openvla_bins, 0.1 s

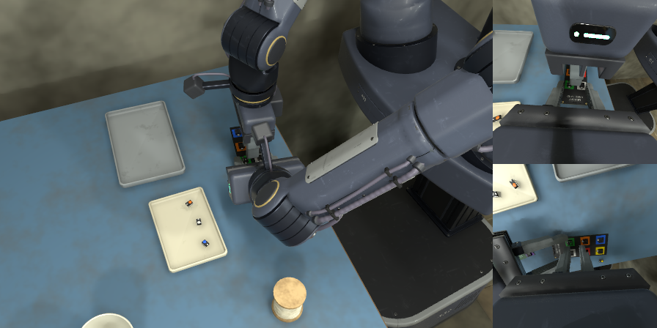R 7 -31 886, -1 61 79, -20 -78 60, 17. L 12 -4 881, -18 -29 94, 98 -15 13, 42. Camera 1511, 1 -61 -79

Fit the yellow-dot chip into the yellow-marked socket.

132 120 134 128 128 128 39 128 128 128 128 128 128 97
